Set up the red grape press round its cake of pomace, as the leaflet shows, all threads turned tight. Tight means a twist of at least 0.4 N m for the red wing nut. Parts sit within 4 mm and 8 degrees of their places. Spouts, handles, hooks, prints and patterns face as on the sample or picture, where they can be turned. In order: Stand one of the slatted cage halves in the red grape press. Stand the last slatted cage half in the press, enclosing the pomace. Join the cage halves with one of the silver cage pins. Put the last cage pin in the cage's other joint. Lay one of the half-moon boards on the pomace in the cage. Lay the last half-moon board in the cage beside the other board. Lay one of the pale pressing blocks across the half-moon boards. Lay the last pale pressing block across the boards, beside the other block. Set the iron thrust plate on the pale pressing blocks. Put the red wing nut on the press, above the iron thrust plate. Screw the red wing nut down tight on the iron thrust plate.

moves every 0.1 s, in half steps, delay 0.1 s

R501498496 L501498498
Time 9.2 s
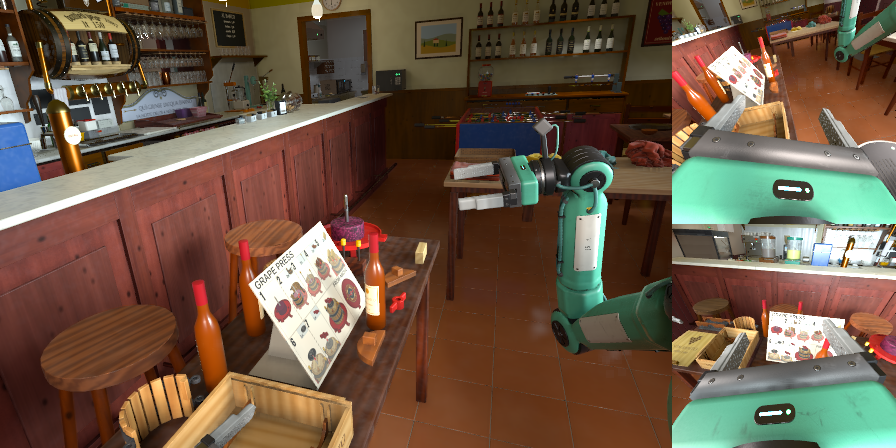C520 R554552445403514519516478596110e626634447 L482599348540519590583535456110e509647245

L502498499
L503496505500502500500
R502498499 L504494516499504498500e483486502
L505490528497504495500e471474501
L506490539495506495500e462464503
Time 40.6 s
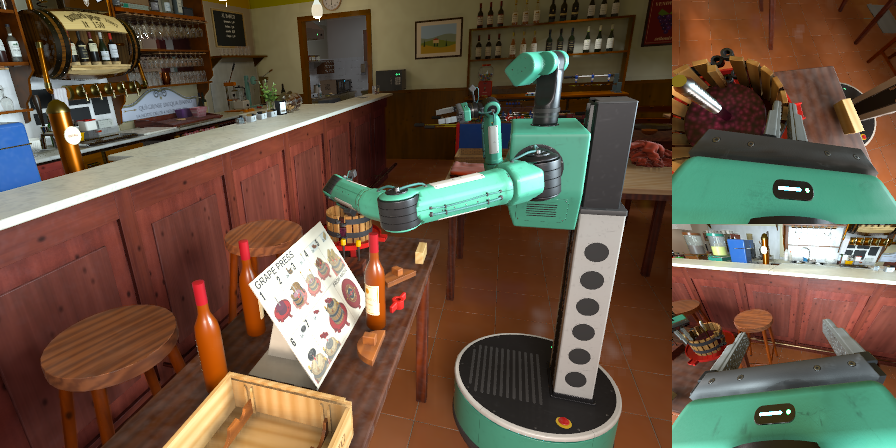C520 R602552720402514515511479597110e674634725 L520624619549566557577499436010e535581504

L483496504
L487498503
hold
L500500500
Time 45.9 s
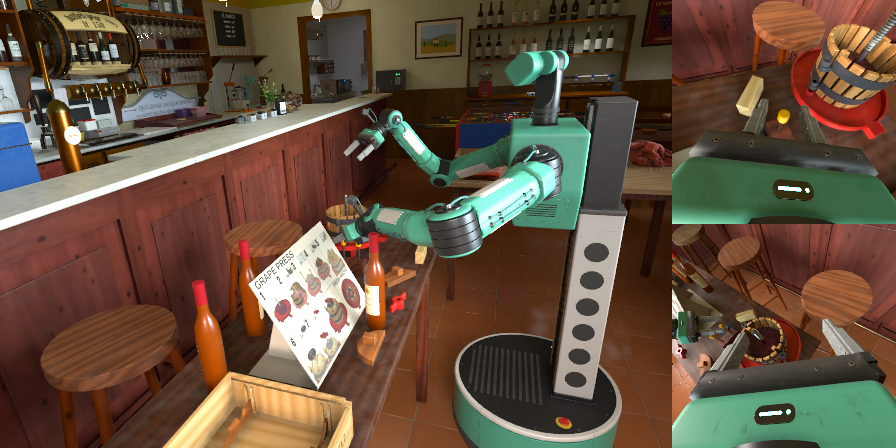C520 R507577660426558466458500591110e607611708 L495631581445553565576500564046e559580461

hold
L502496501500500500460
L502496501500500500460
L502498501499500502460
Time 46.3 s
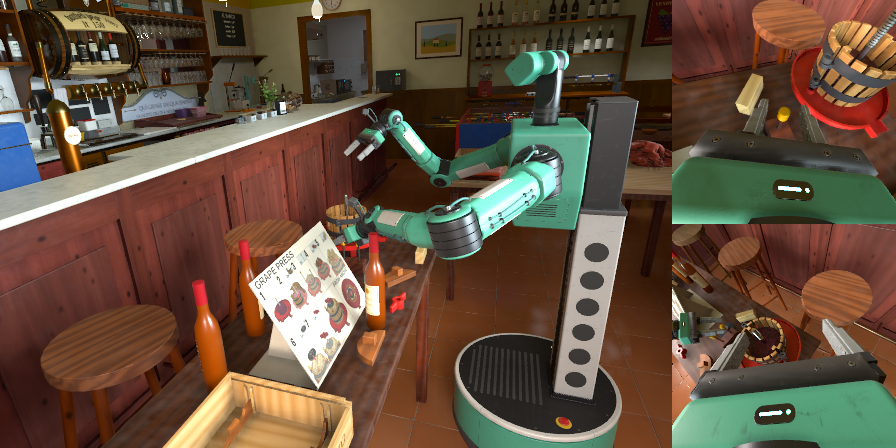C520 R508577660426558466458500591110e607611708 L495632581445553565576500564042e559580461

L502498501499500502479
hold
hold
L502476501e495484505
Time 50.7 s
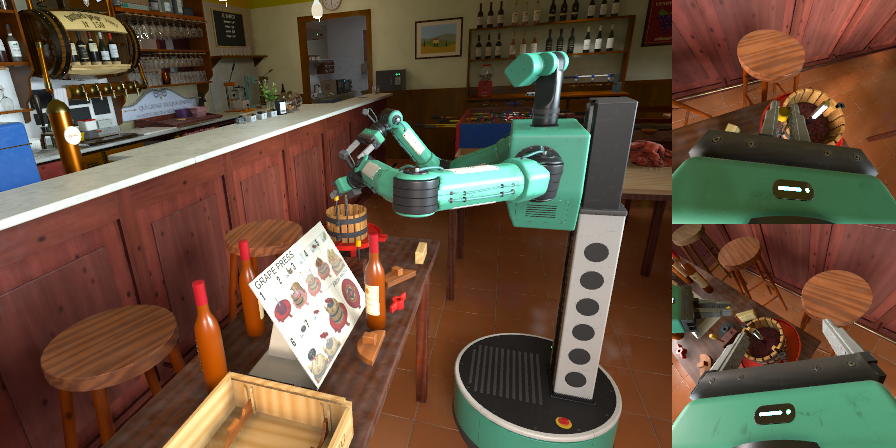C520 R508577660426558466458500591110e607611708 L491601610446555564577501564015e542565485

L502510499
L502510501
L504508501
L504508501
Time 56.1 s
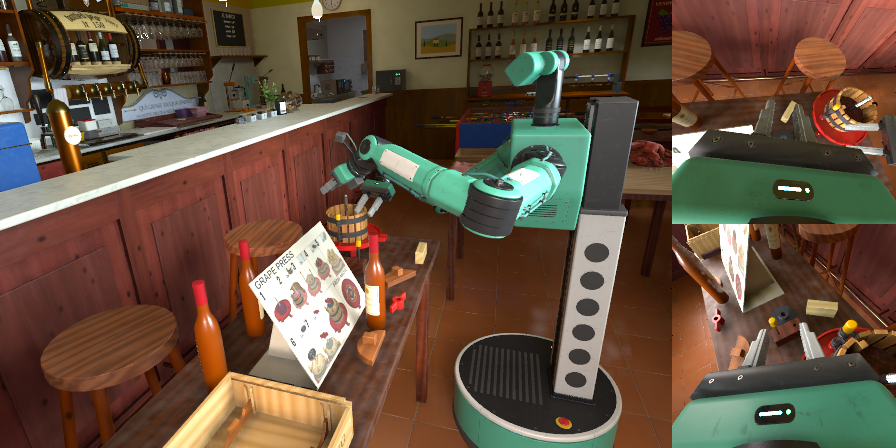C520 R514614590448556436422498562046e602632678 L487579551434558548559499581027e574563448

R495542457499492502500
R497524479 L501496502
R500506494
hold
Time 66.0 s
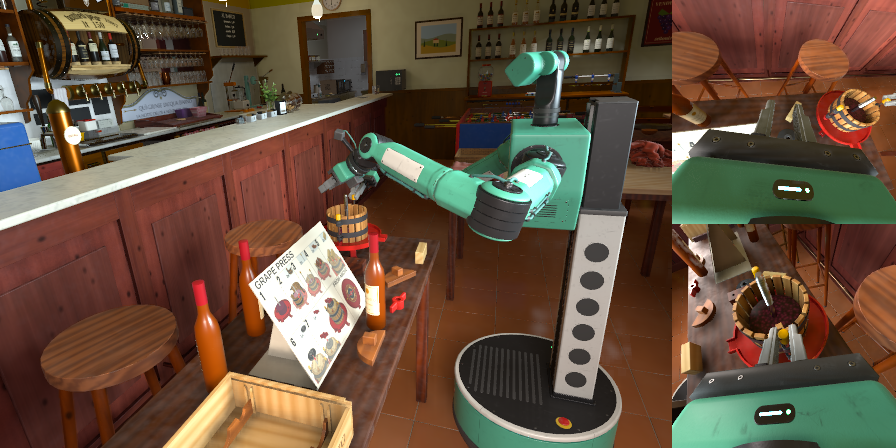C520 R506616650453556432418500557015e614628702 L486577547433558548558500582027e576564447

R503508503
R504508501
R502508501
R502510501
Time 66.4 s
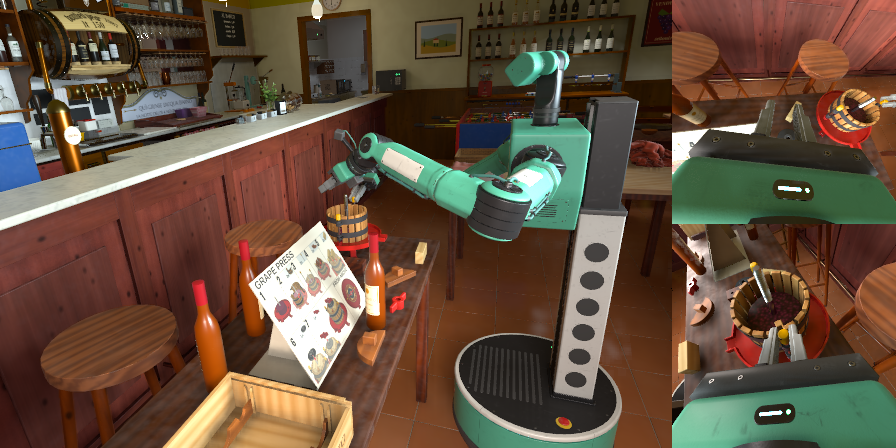C520 R506618650453556432418500557015e615629701 L486577547433558547558500582027e576564447

R502510501
R504508501
hold
R504502501500500500510
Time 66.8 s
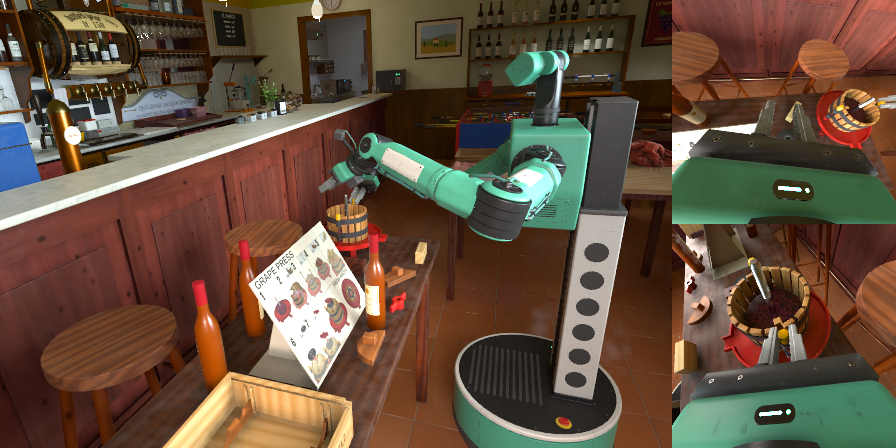C520 R506620650452556432418499557015e615630701 L486577547433558548558500582027e576564447

hold
hold
hold
hold
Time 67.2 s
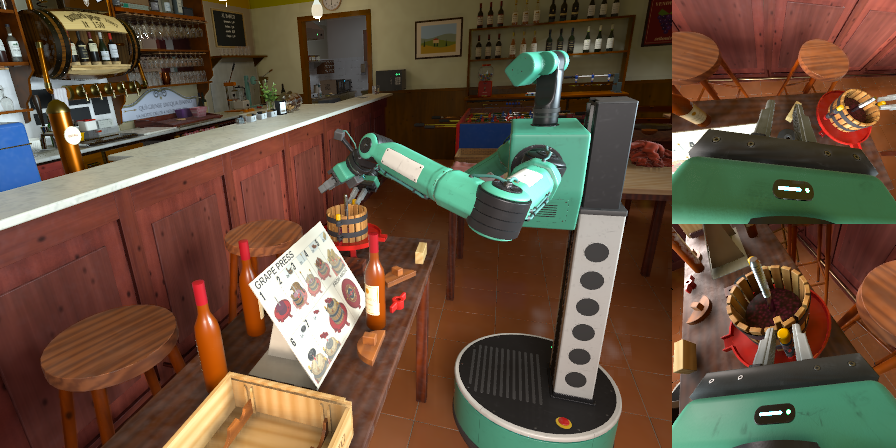C520 R506621650452556432418499557025e615631701 L486577547434558547558500582027e576564447

hold
R505472505
R511446507500498500500
R518422492502488499500
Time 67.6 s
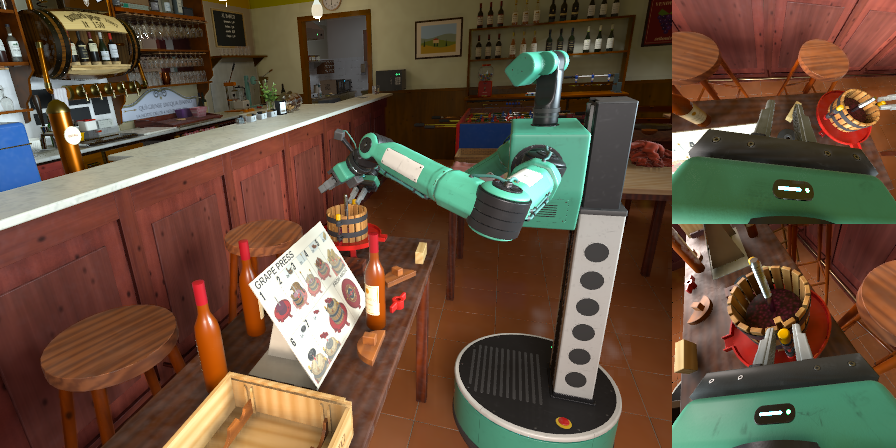C520 R507619650453556432418500557025e615630702 L486577547434558547558500582027e576564447

R525418469505478497525
R531430438507470496500
R534456418509466496500
R535478406509464496500e453478457
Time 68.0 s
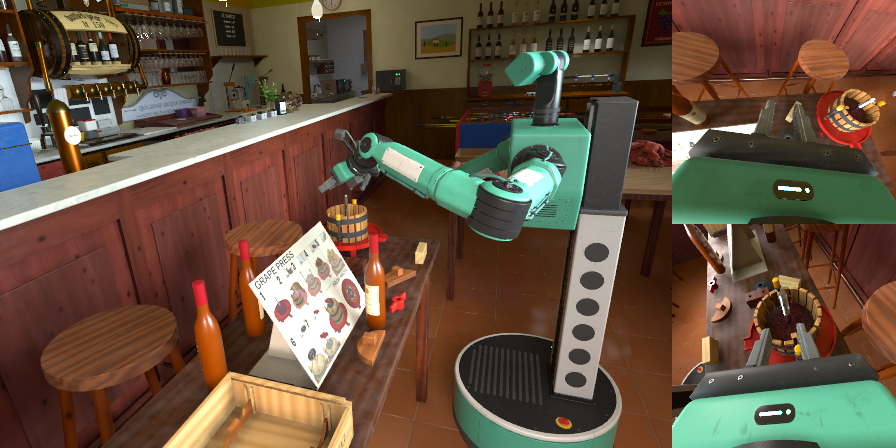C520 R512603641466560428409500543050e606619701 L486577547433558547558500582027e576564447

R533494403509466496500
R532508401509466496500
R531516403509466498500
R531524405509464498500
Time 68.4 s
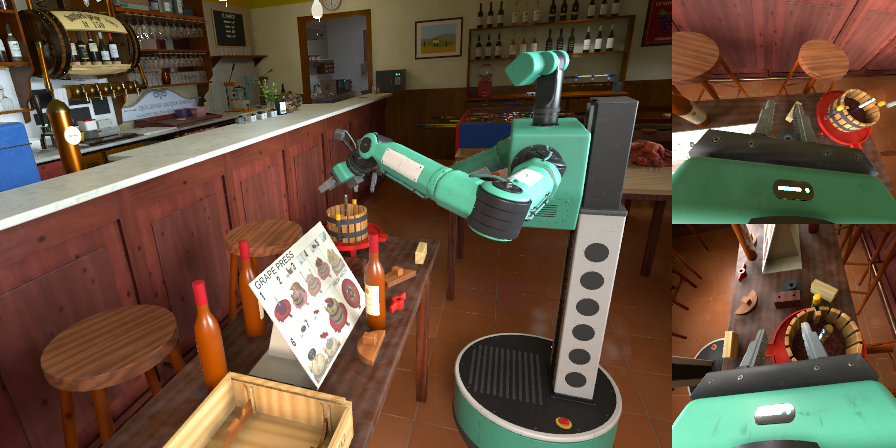C520 R517602623483565426402500522050e599617694 L486577547433558547558500582027e576564447

R531526405510464501500
R530532409510466501500
R530536409510466501500e471498435
R528540414510466501500e474500431
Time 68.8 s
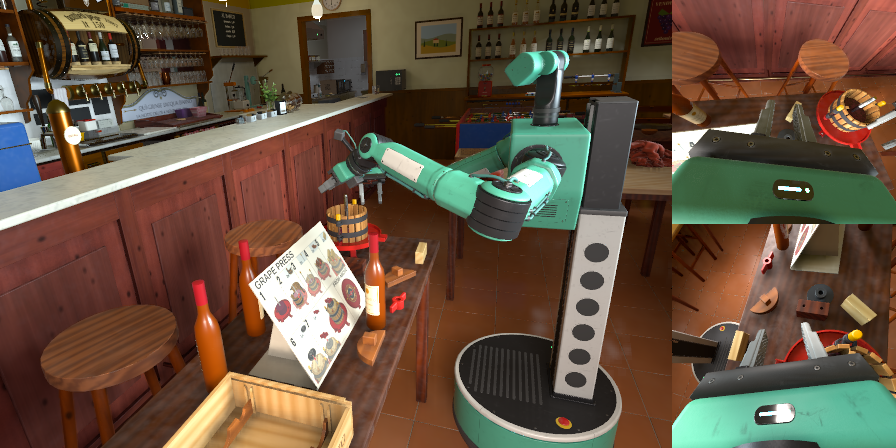C520 R523609603502571429400500496050e592615682 L486577547433558547558500582027e576564447

R528544414510466503500
R529550419510466503500
R529554421510466503500
R529560427510466503500
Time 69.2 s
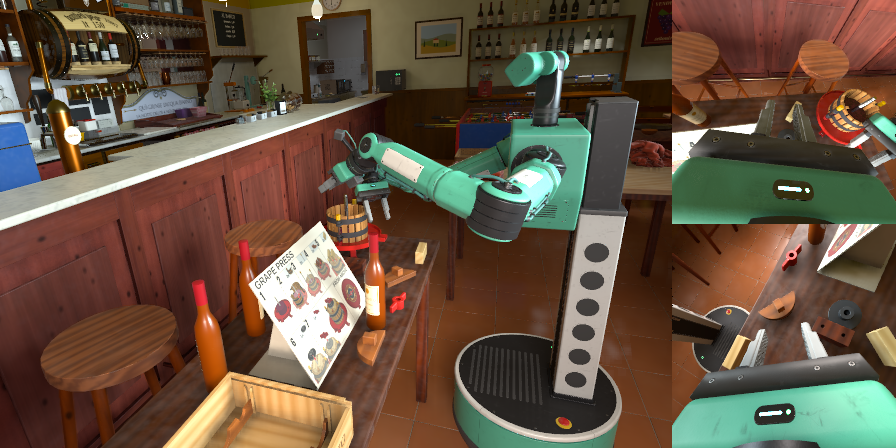C520 R529620583521576439405500468050e587614665 L486577547433558547558500582027e576564447

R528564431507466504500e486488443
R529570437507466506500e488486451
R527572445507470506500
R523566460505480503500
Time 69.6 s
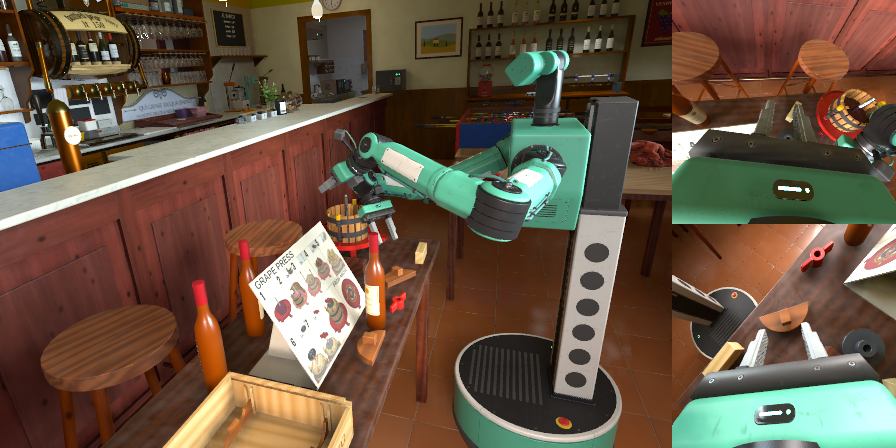C520 R534632569531580449414500448050e585613657 L486577547433558547558500582027e576564447

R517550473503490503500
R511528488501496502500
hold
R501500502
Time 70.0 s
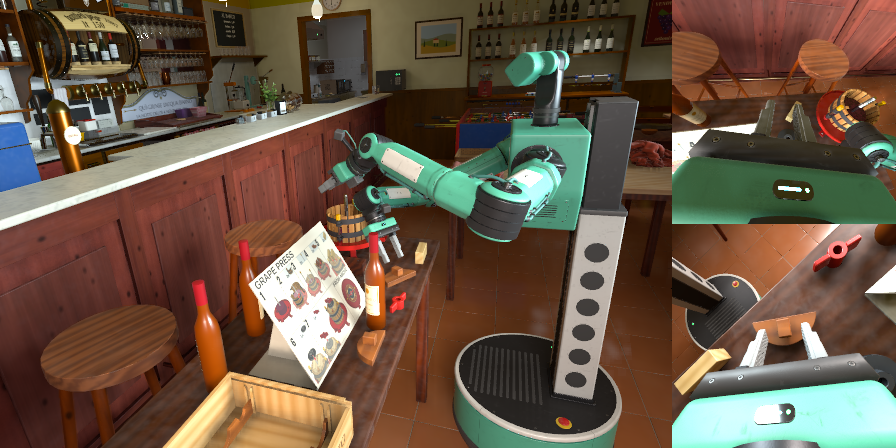C520 R537644563535582454420500440050e585615651 L486577547433558547558500582027e576564447

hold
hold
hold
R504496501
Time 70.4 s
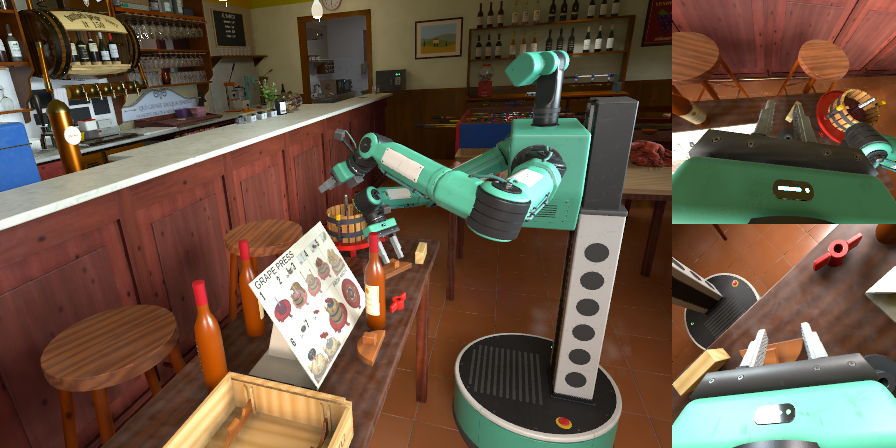C520 R537644563534582454420500440050e585615651 L486577547433558548558500582027e576564447

hold
R502496509
R498492524500498500500
R493488542500496500500
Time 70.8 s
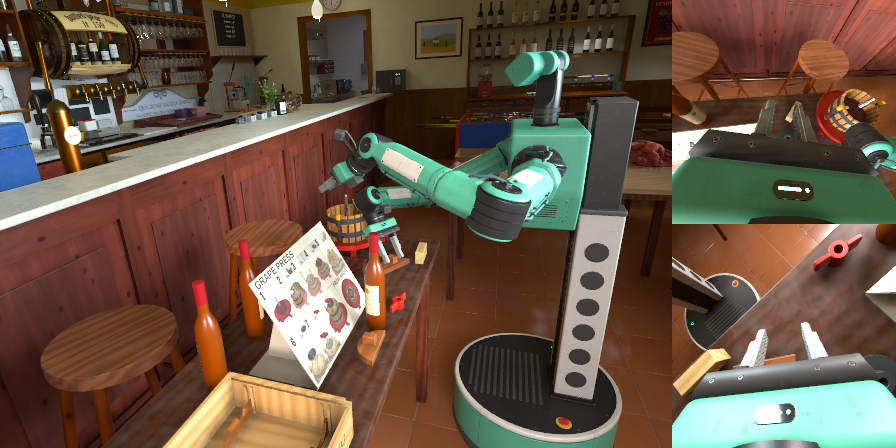C520 R537644563534582454420500440050e585615652 L486577547433558548558500582027e576564447

R494486556500494500500
R497492559500494500500
R501506546500494500500
R504514526
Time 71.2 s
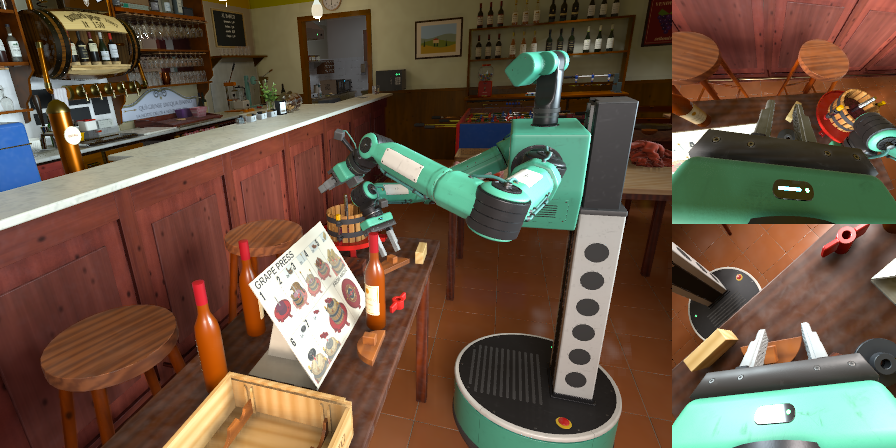C520 R536642574536582456422500437050e585614658 L486577547433558548558500582027e576564447

R506510510
hold
hold
hold
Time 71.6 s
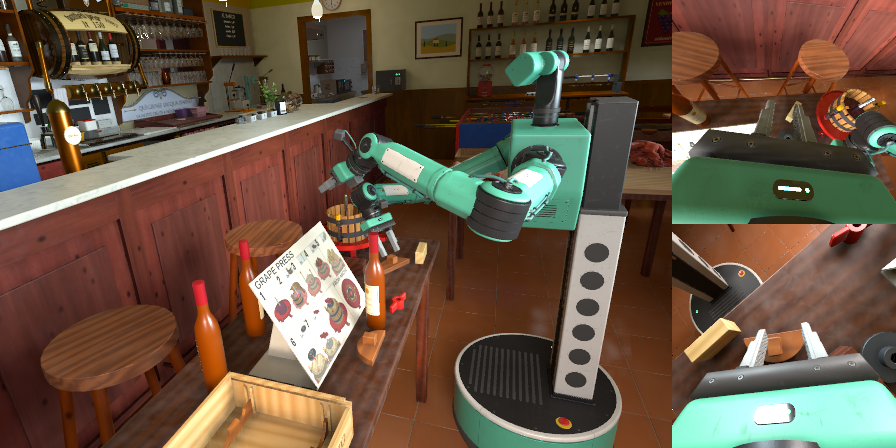C520 R536644577537582456423500436050e586615660 L486577547433558548558500582027e576564447

R498492522
R497486545500498500500
R497494551
R502506540
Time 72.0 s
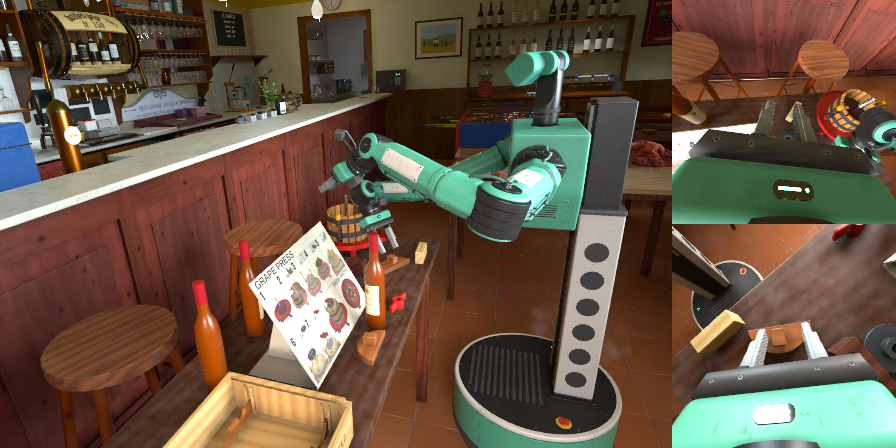C520 R535643582537582457424500435050e586614663 L486577547433558548558500582027e576564447

R505508522
hold
hold
hold
R510506492
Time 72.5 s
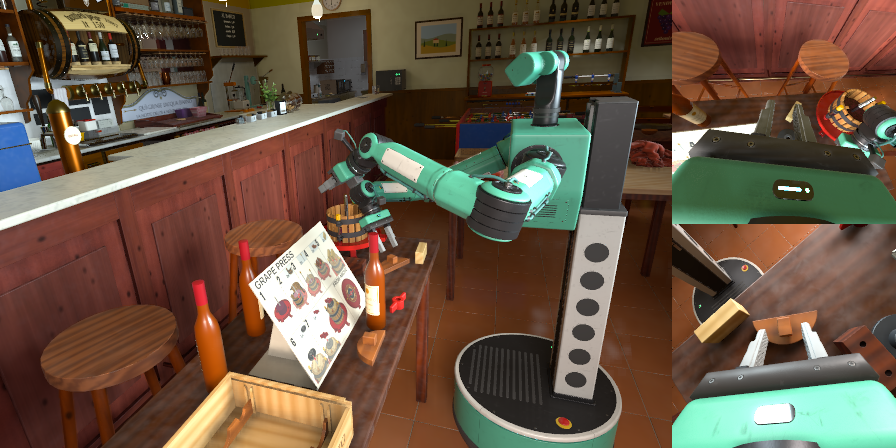C520 R535644586537582457424500435050e587615667 L486577547433558548558500582027e576564447

R519516482
R523528477
R520534480
R513534489e510524486
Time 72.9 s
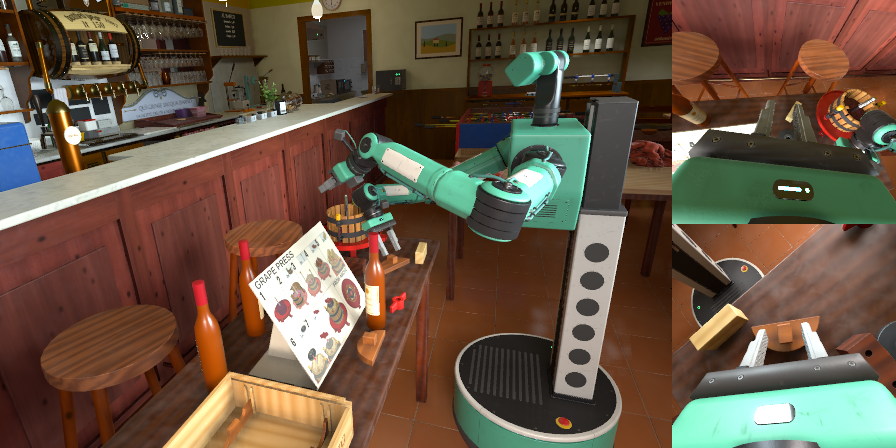C520 R538647583537582457424500435050e588617666 L486577547433558547558500582027e576564447

R507526498
R504514501
hold
hold
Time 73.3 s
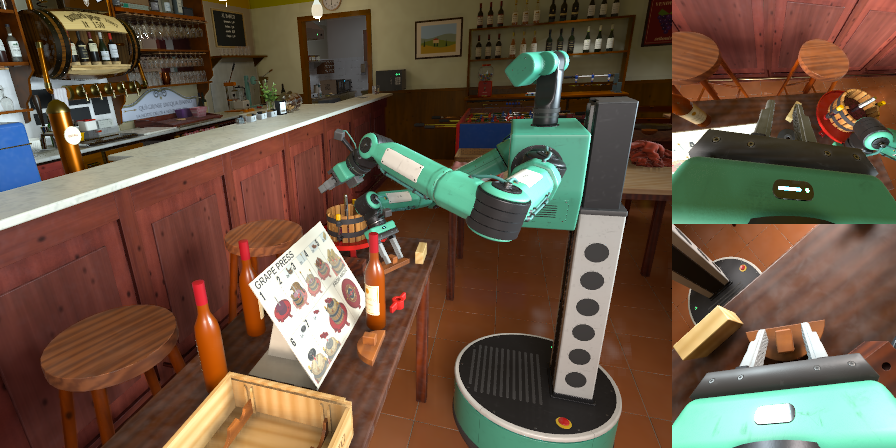C520 R539653582537582457424500435050e590621665 L486577547434558547558500582027e576564447

R502498501500500500460
R502498501500500500460
R502498501500500500460
R502498501500500500471
hold
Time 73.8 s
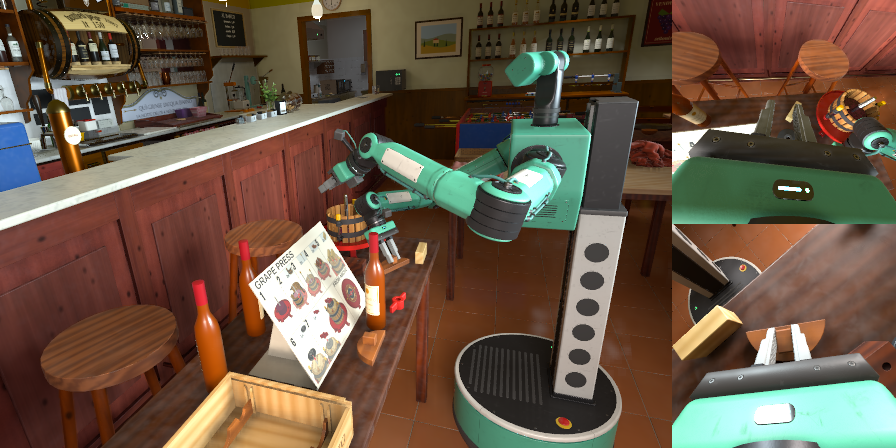C520 R539653582537582457424501435022e590621665 L486577547433558548558500582027e576564447

hold
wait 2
R501474502500504500500
R501450502500510500500
R498440501500522500500
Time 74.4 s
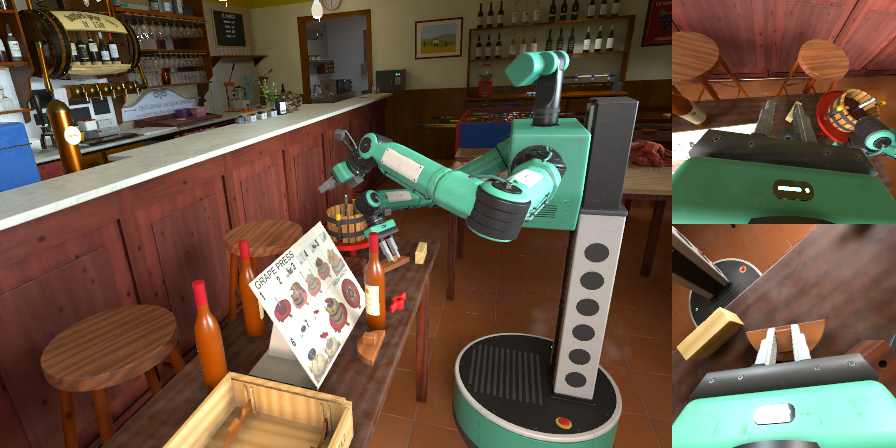C520 R539650582537582456422501437021e590620665 L486577547434558548558500582027e576564447

R495446503500534500500
R492452506500538500500
R492456508500538500500
R492456508498538499500
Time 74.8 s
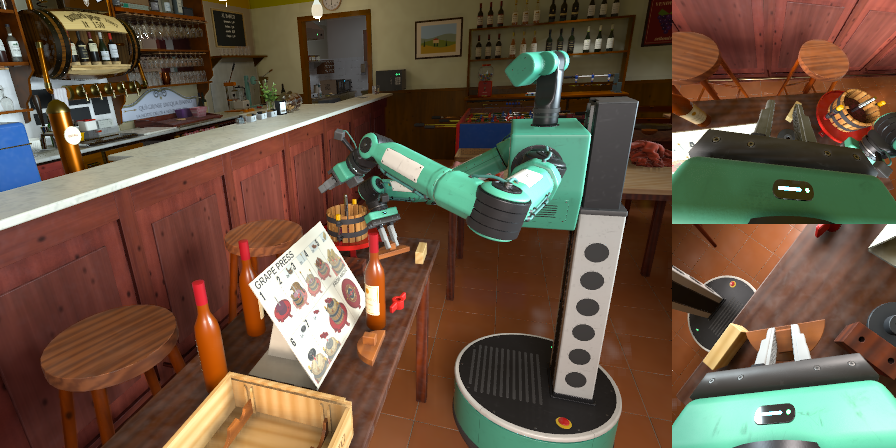C520 R538640582526582449410501456021e590619670 L486577547433558548558500582027e576564447

R489456510499540502500
R489458512500540500500
R488458513500538500500e506500516
R486458513500538500500
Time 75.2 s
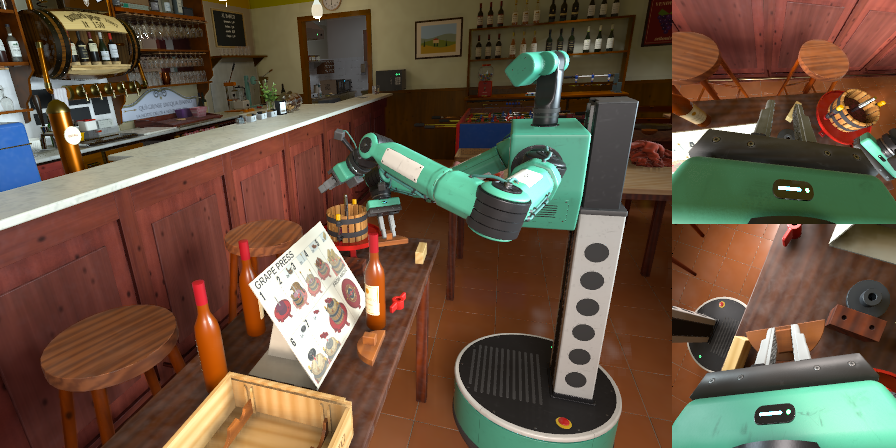C520 R535631585510582444401501484021e592618676 L486577547433558548558500582027e576564447

R486460515499538502500
R485460517499538502500
R487460519500538500500
R485460519500538500500
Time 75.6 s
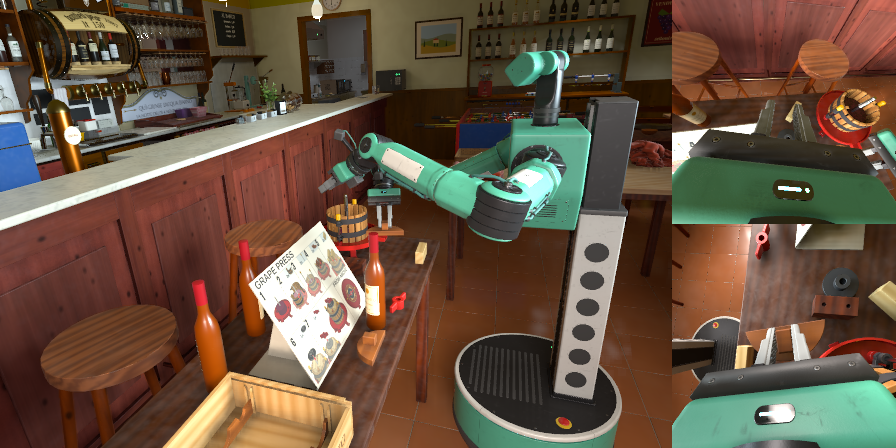C520 R532623588494582443401500512021e593618680 L486577547433558548558500582027e576564447

R484462521500538500500
R484462523500538500500
R483462525499538502500e498492506
R483464525499538502500
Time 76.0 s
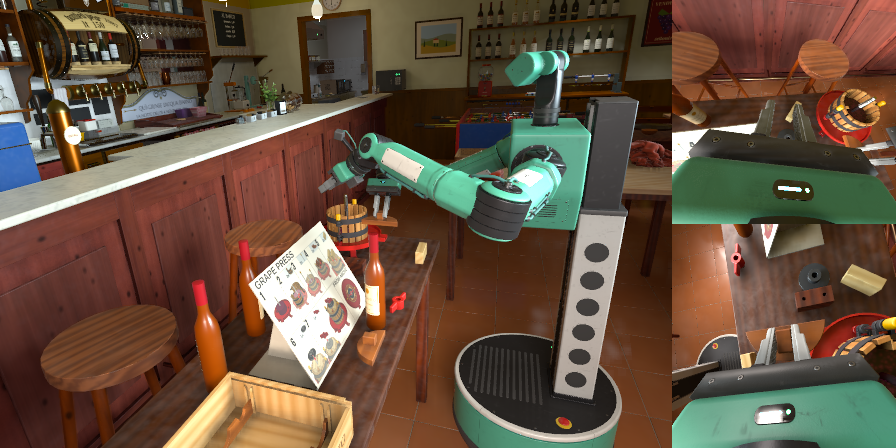C520 R528615592478582447408501539021e593615683 L486577547433558548558500582027e576564447

R483464525500538500500
R483464527500540500500
R482466528502540501500
R482466530502538501500
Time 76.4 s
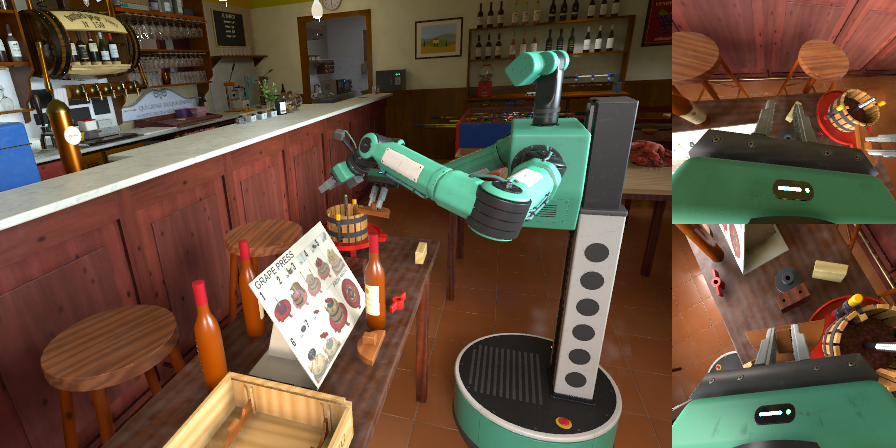C520 R524608597464582455423501563021e592612685 L486577547433558548558500582027e576564447

R482466530500538500500
R484468531500538500500
R483468533499540502500
R481470534501540502500
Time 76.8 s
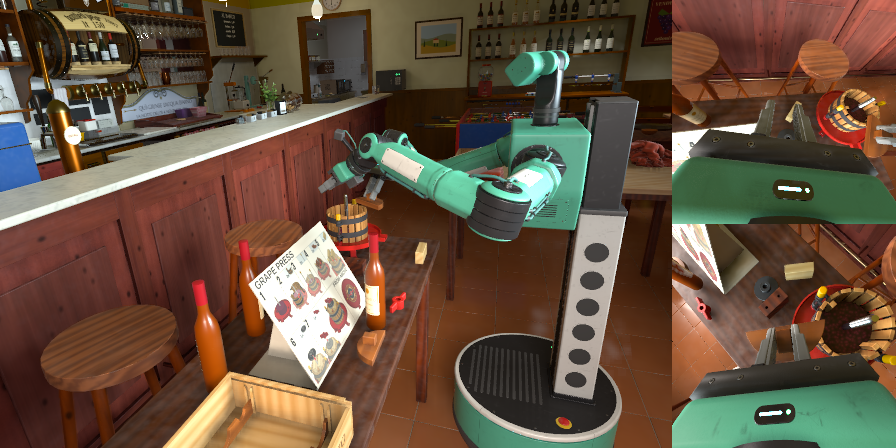C520 R519602604453582467443501582021e590608685 L486577547433558547558500582027e576564447

R481472534502538501500e490484491
R480474536500538500500
R480476536500538500500
R479480540500540500500e489470501
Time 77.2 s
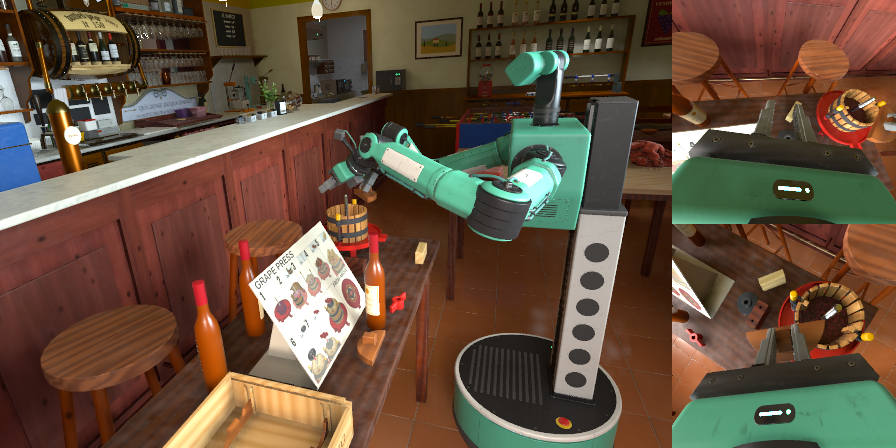C520 R514596612445582483472500596021e588603684 L486577547433558547558500582027e576564447

R479484540502538501500e490454514
R481492543502540501500e495444528
R481500543499540502500e496450522
R484512539499538502500e498462516
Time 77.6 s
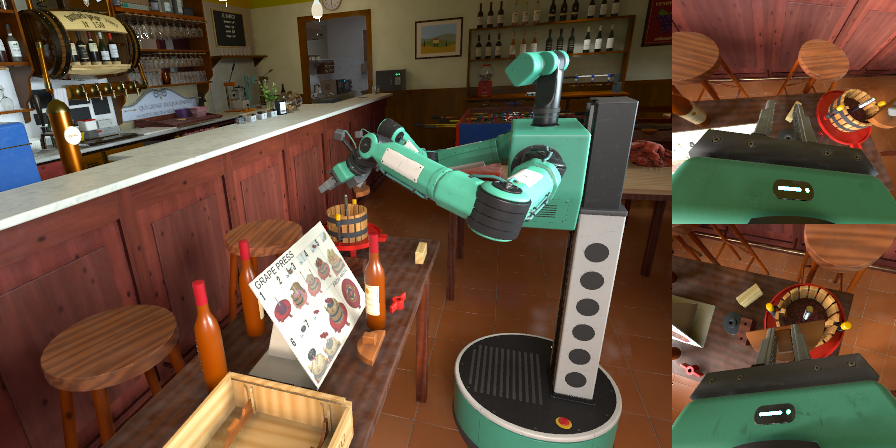C520 R510594619443582498497500600021e587595687 L486577547433558547558500582027e576564447

R487524534500538500500e497470510
R491536527500538500500e495472503
R494544521500536500500e497488497
R498550514500526500500
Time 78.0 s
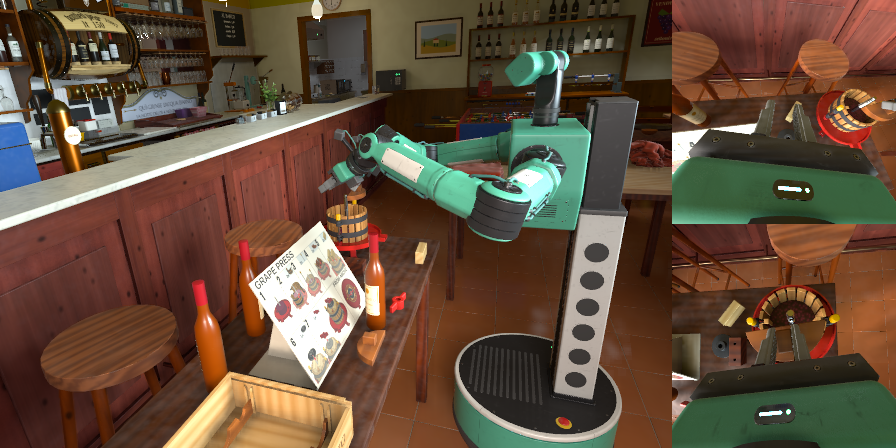C520 R507601625444582514524500597021e586588690 L486577547433558547558500582027e576564447

R502550507500514500500
R503532503
R504510501
hold
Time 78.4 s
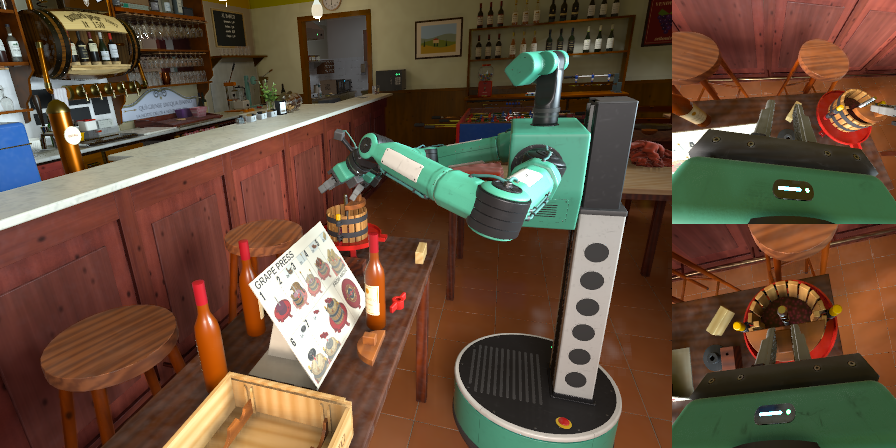C520 R507609627446582519533500594021e587591689 L486577547434558547558500582027e576564447

hold
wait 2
R499502504
R497508505
R494516509
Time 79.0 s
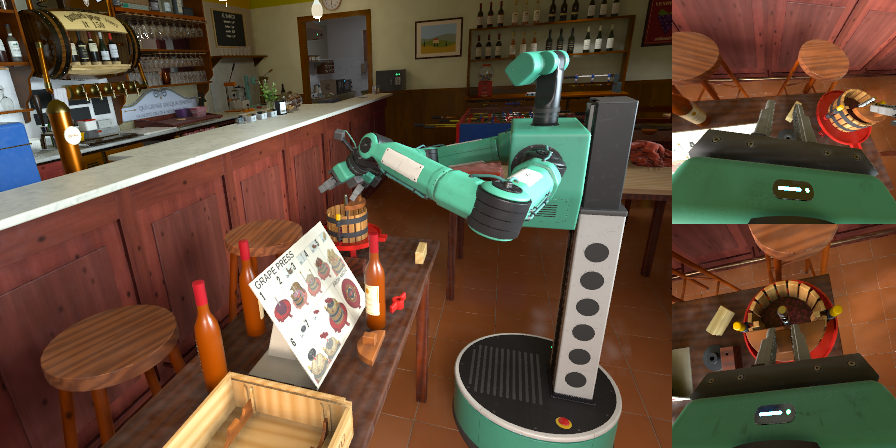C520 R506610627446582519533500594021e587591689 L486577547433558548558500582027e576564447

R492522508
R495526505
R499528502
R504528501499500502500
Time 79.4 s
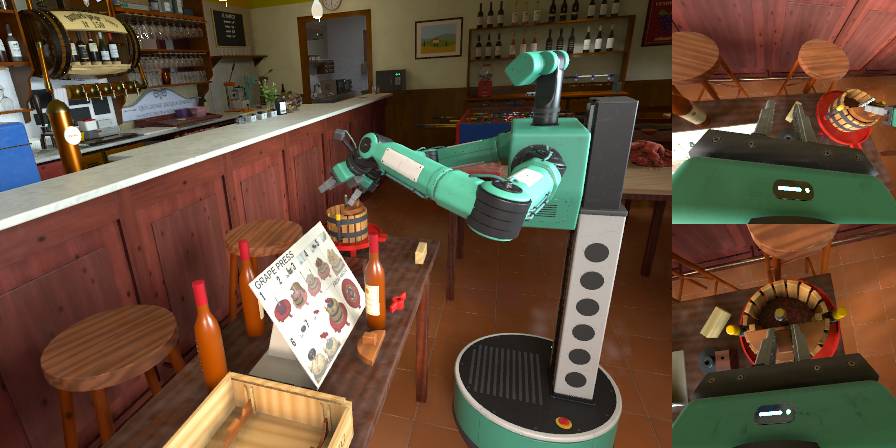C520 R504615628446582519533500594021e587594690 L486577547433558547558500582027e576564447

R504528501
R504528501
R502528501
R502526501
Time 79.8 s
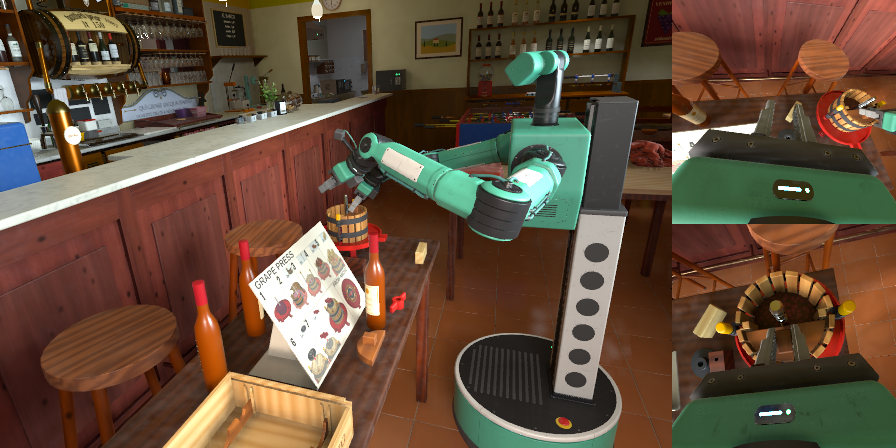C520 R505621628445582519533500594021e589597690 L486577547433558548558500582027e576564447

R504520501
R504516501
R502512501
hold
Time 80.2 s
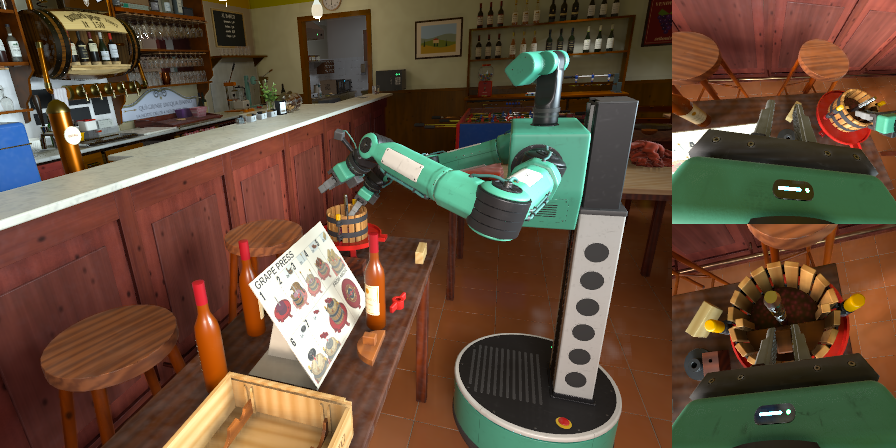C520 R505626628445581519533500594021e589600690 L486577547433558548558500582027e576564447

R502500501500500500511
hold
hold
hold
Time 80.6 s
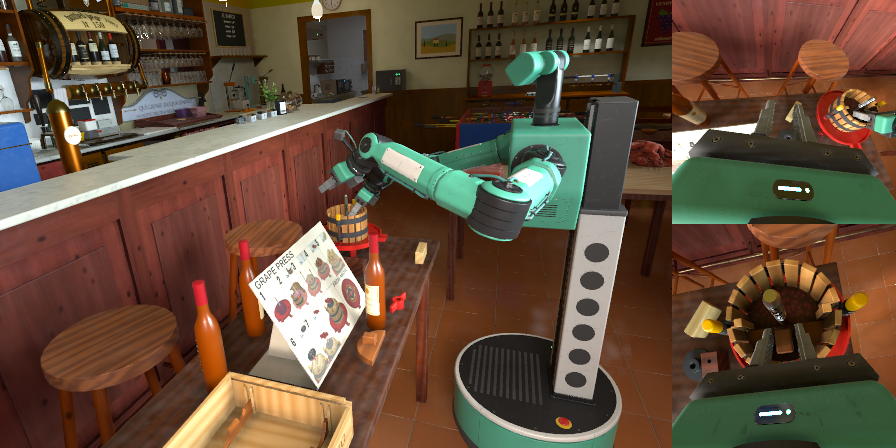C520 R504626628445582519533500594032e590600690 L486577547433558547558500582027e576564447

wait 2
R506472502 L504498501500500500522
R512444503501498502500 L502498501
R524422521502492509500
R533414540504488516500
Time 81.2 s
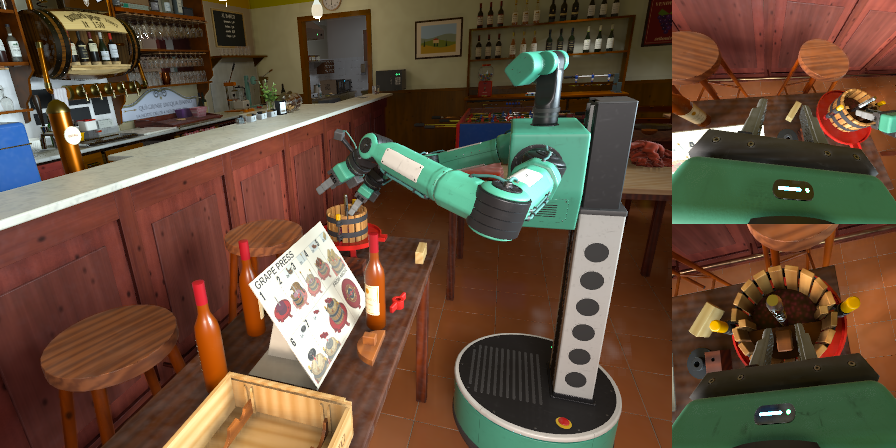C520 R505621628445581519532500595032e589598691 L486577547434558548558499582049e576564447

R543420559505486520500
R549430566505486520500
R551440573505486520500
R553446576505486520500
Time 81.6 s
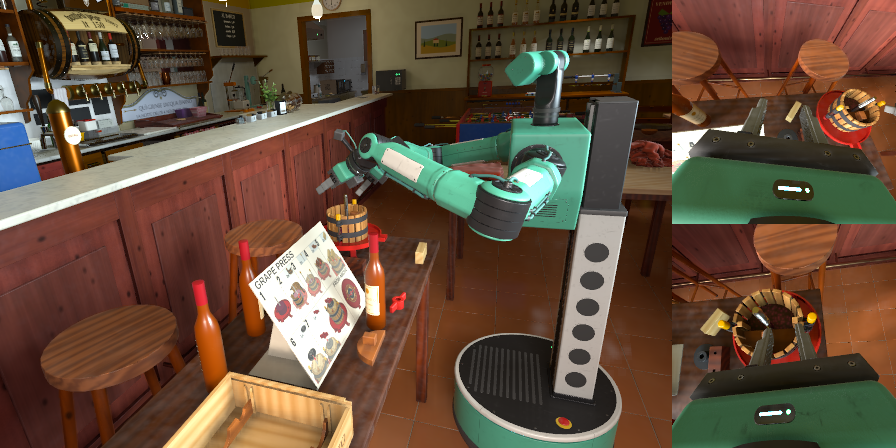C520 R514605638433573516523500597032e597592705 L486577547434558548558499582049e576564447

R554450578503486521500
R553454576503486519500
R545462565502488515500
R535474548502492509500
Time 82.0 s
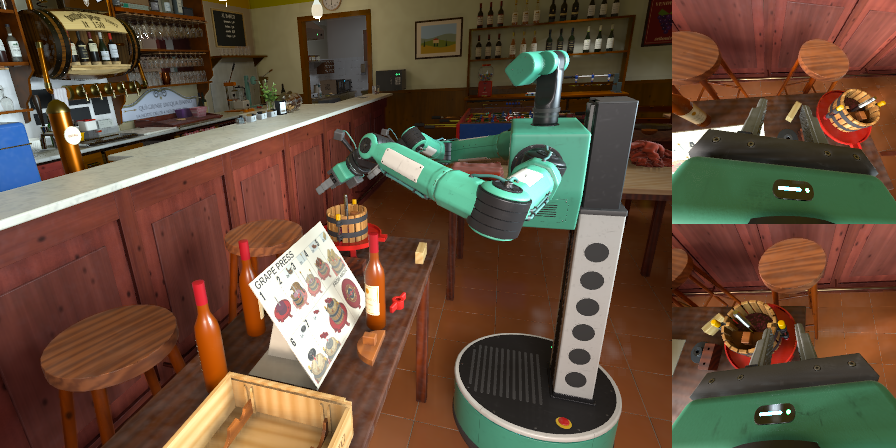C520 R524595654422561510513500599032e613591723 L486577547434558548558499582049e576564447

R520486528 L502498501
R508494510499500502500
hold
hold
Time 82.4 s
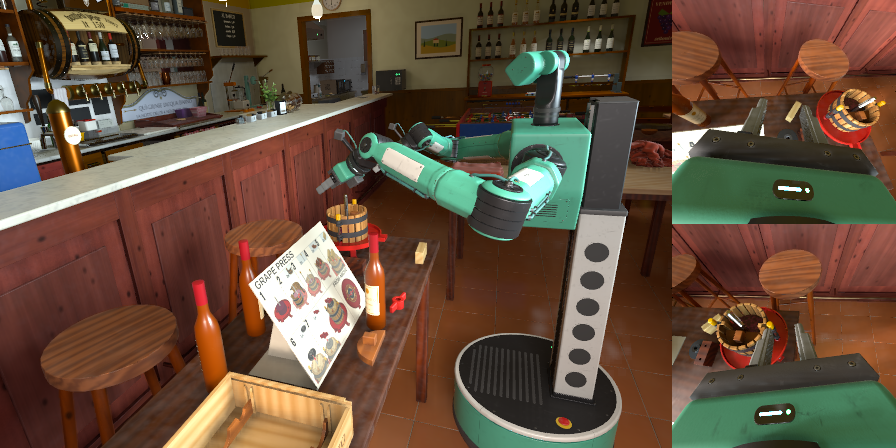C520 R529591661419558508509500600032e622590729 L486577547434558548558499582049e576564447

B499499500
B496492501
B489479502
B481465504
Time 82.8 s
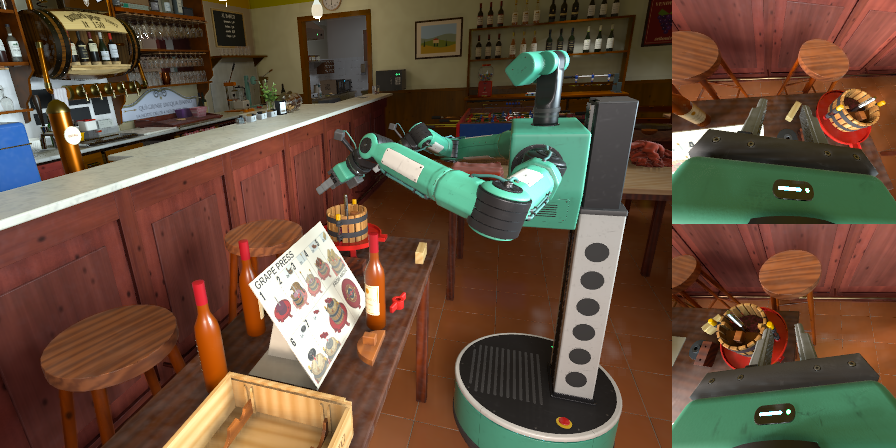C520 R529591661419558508510500600032e623590730 L487577547434558548558499582049e577564447

B476455505
R511496507 B474453505
B477457504
B482467503
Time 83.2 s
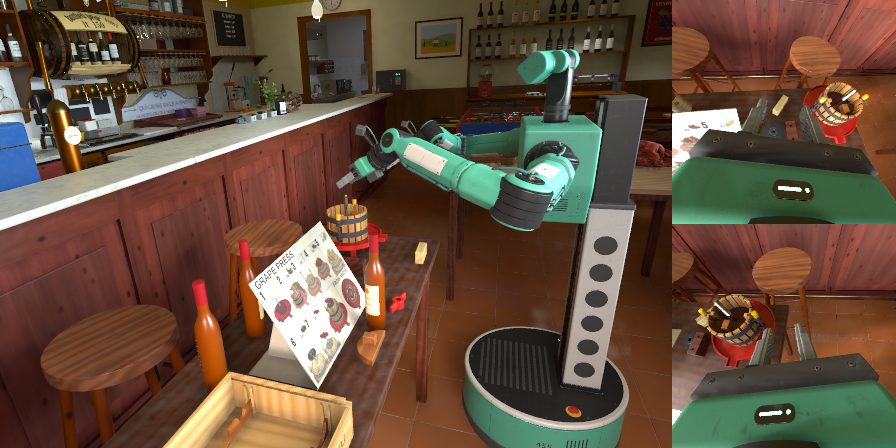C520 R544591673418557507508500600032e636590743 L503576559433557547557500582049e593564459

B490481502
hold
hold
hold
